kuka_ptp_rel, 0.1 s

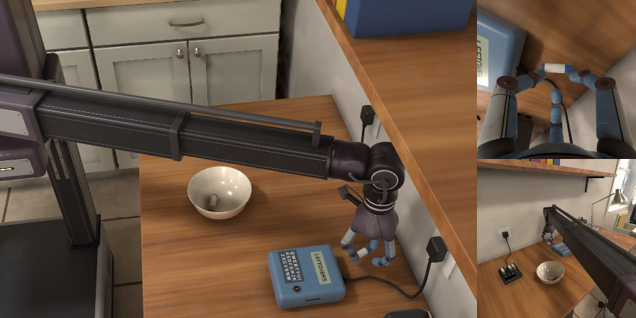R joints -68 266 260 -3 -87 -20, 434 900 45, 6 3 -100, 4 100 3, 37, tips 0 -28 147, 24 18 147, -18 10 144. Torso joints 571. Camera 1065 525 976, -71 11 -69, 15 99 0

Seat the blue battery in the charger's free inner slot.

GRIP(21.9)
SET_thumb({thumb_x 0.0, thumb_y -1.4, thumb_z 0.4})
SET_index({index_x 1.0, index_y 0.6, index_z 0.5})
SET_torso({t1 10.0})
